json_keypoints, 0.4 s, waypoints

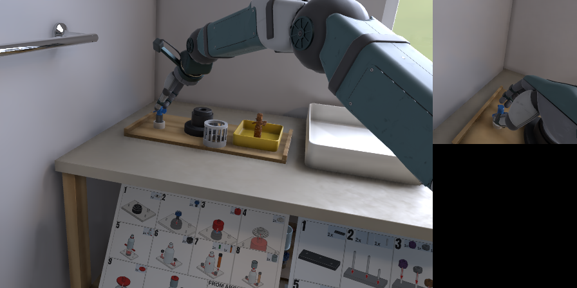R 831 -283 74, 45 28 -85, 53 -85 0, 25, tips 15 27 124, 21 67 126, 4 68 126. Base. Camera 137 364 334, 57 -74 -36, -77 -64 8
{"arm": {"points": [777.0, -317.2, 176.1, 818.7, -264.1, 74.4, 842.8, -302.3, 74.4], "thumb": [15.2, 27.2, 124.4], "index": [21.1, 67.1, 125.8], "middle": [4.0, 67.7, 125.7]}, "base": [0.0, 0.0, 0.000]}

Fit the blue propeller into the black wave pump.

{"arm": {"points": [776.6, -317.2, 176.4, 822.9, -271.3, 74.6, 838.0, -295.3, 74.6], "thumb": [15.4, 35.0, 124.3], "index": [21.1, 56.1, 125.8], "middle": [4.0, 57.3, 125.7]}}
